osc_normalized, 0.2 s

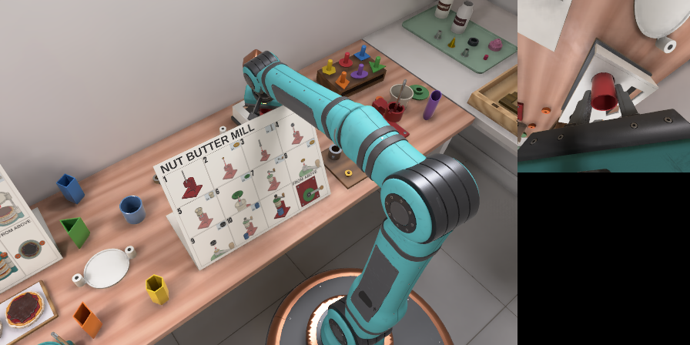R 612 -208 93, 18 -25 -95, 81 59 0, 41. Base. Camera -11 463 1006, 42 -43 -80, -72 -70 0

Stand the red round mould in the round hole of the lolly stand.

[0.000, 0.001, -0.013, 0.000, 0.000, 0.000, 0.31, 0.000, 0.000, 0.000]
